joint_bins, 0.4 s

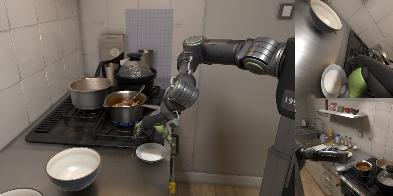R joints 136 93 27 131 -134 -95 104, 362 -327 68, -15 -1 -99, 43 -90 -5, 83, tips 16 -18 107, 25 115 102, 7 117 105, -11 117 100, -33 111 80. Torso joints 834. Camera 814 208 513, -58 -72 -38, -78 62 0

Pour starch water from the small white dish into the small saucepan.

117 129 116 121 113 145 135 255 128 128 128 128 128 128 128 128 128 128 128 128 128 128 128 128
